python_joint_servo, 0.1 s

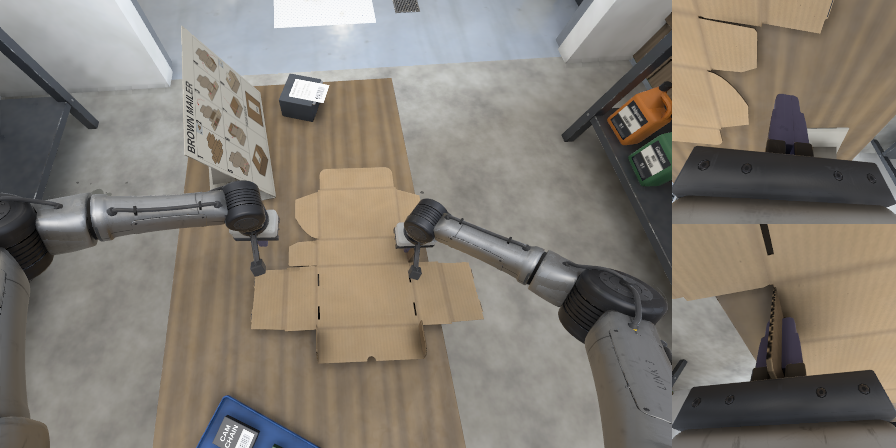R joints 50 32 -86 82 57 -68 50, 489 -177 831, 1 0 -100, -10 100 0, 2. L joints 70 41 -104 104 67 -68 74, 451 191 934, 0 0 -100, -7 100 0, 0. Torso joints 494. Base. Head 3 68. Camera 217 3 1618, 38 2 -93, 6 -100 0
right.servo_j([0.870, 0.562, -1.507, 1.437, 0.992, -1.188, 0.870])
right.gripper.move(0.002)
left.servo_j([1.218, 0.720, -1.822, 1.820, 1.167, -1.187, 1.286])
left.gripper.move(0.000)
torso.move(0.494)
base.move(0.000, 0.000, 0.000)
head.move(0.058, 1.183)

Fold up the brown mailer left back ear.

right.servo_j([0.876, 0.519, -1.506, 1.400, 1.000, -1.200, 0.853])
right.gripper.move(0.000)
left.servo_j([1.133, 0.672, -1.828, 1.722, 1.110, -1.128, 1.308])
